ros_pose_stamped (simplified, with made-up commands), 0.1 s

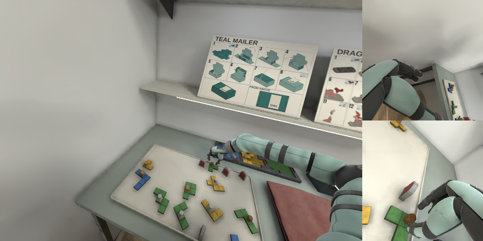R 457 -484 49, 0 1 -100, 93 38 0, 17, tips 13 18 105, 13 60 106, 5 36 62. L 164 295 115, 35 -92 15, -85 -24 47, 81, tips 13 10 103, 18 -89 104, 3 -90 105. Base. Head -33 18. Camera 194 -52 525, 71 -51 -49, -52 -84 12
right_pose: {position: {x: 0.4569, y: -0.4840, z: 0.0487}, orientation: {x: -0.559, y: -0.829, z: -0.003, w: 0.002}}
right_gripper: {position: 0.0172}
right_thumb: {thumb_x: 0.0126, thumb_y: 0.0183, thumb_z: 0.1049}
right_index: {index_x: 0.0131, index_y: 0.0599, index_z: 0.1059}
right_middle: {middle_x: 0.0051, middle_y: 0.0362, middle_z: 0.0621}
left_pose: {position: {x: 0.1636, y: 0.2946, z: 0.1146}, orientation: {x: 0.610, y: -0.227, z: 0.500, w: 0.571}}
left_gripper: {position: 0.0806}
left_thumb: {thumb_x: 0.0127, thumb_y: 0.0103, thumb_z: 0.1033}
left_index: {index_x: 0.0178, index_y: -0.0890, index_z: 0.1043}
left_middle: {middle_x: 0.0034, middle_y: -0.0895, middle_z: 0.1053}
base: {forward: 0.0000, left: 0.0000, turn_left: 0.000}
head: {pan: -0.567, tilt: 0.318}

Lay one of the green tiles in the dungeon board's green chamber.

right_pose: {position: {x: 0.4573, y: -0.4836, z: 0.0487}, orientation: {x: -0.559, y: -0.829, z: -0.003, w: 0.001}}
right_gripper: {position: 0.0175}
right_thumb: {thumb_x: 0.0127, thumb_y: 0.0181, thumb_z: 0.1049}
right_index: {index_x: 0.0131, index_y: 0.0597, index_z: 0.1059}
right_middle: {middle_x: 0.0055, middle_y: 0.0357, middle_z: 0.0620}
left_pose: {position: {x: 0.1638, y: 0.2945, z: 0.1147}, orientation: {x: 0.609, y: -0.227, z: 0.500, w: 0.572}}
base: {forward: 0.0000, left: 0.0001, turn_left: 0.000}
